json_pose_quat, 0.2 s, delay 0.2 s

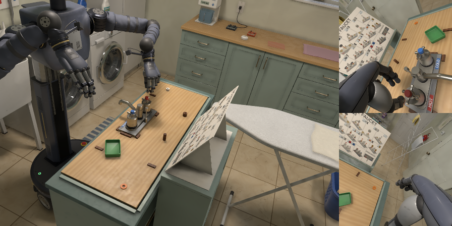R 529 -305 1259, 0 0 -100, 100 0 0, 96, tips 15 -12 123, 21 106 124, 4 106 125, -13 107 122, -28 104 102. L 497 158 1035, 0 1 -100, -84 54 0, 30, tips 15 -24 124, 24 -69 125, 6 -69 125, -10 -40 66, -22 -39 59. Base. Camera 1193 -857 1774, -39 72 -58, 83 55 12
{"right": {"position": [0.529, -0.305, 1.259], "rotation": [0.000, -0.707, -0.707, 0.000], "gripper": 0.096, "thumb": [0.015, -0.012, 0.123], "index": [0.021, 0.106, 0.124], "middle": [0.004, 0.106, 0.125], "ring": [-0.013, 0.107, 0.122], "little": [-0.028, 0.104, 0.102]}, "left": {"position": [0.497, 0.158, 1.035], "rotation": [0.001, -0.478, 0.879, 0.003], "gripper": 0.030, "thumb": [0.015, -0.024, 0.124], "index": [0.024, -0.069, 0.125], "middle": [0.006, -0.069, 0.125], "ring": [-0.010, -0.040, 0.066], "little": [-0.022, -0.039, 0.059]}, "base": [0.000, 0.000, 0.000]}

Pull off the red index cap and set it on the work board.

{"right": {"position": [0.529, -0.306, 1.259]}, "left": {"position": [0.496, 0.157, 1.024], "rotation": [-0.003, -0.458, 0.889, 0.000], "gripper": 0.032, "thumb": [0.015, -0.023, 0.124], "index": [0.024, -0.070, 0.125], "middle": [0.006, -0.071, 0.125], "ring": [-0.010, -0.040, 0.067]}}
